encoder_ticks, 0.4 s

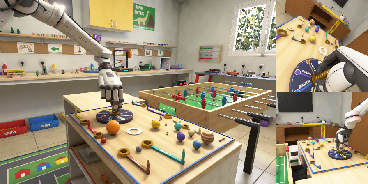R joints -18 41 80 -62 95 101, 662 56 845, 1 0 -100, -14 -99 0, 17, tips 21 47 176, 34 85 178, 8 87 178, -14 59 81, -31 59 73. Torso joints 452. Base. Camera 292 -677 1101, 56 80 -21, 82 -57 2
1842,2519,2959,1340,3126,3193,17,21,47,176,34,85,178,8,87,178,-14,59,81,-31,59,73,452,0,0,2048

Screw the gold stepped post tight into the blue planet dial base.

1906,2692,2655,1336,3538,3277,2,23,73,168,32,74,174,8,73,173,-15,61,79,-30,59,73,452,0,0,2048
